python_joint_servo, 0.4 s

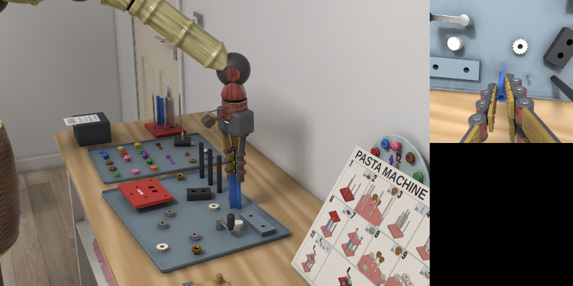R joints 38 48 23 56 1 51 -39, 635 -467 106, 4 -1 -100, 0 100 -1, 11. Torso joints 311. Base. Camera -209 -1566 745, 54 76 -37, 81 -58 -1
arm.servo_j([0.666, 0.845, 0.395, 0.978, 0.024, 0.881, -0.680])
arm.gripper.move(0.011)
torso.move(0.311)
base.move(0.000, 0.000, 0.000)

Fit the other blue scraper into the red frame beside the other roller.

arm.servo_j([0.665, 0.826, 0.392, 0.988, 0.024, 0.894, -0.680])
arm.gripper.move(0.006)
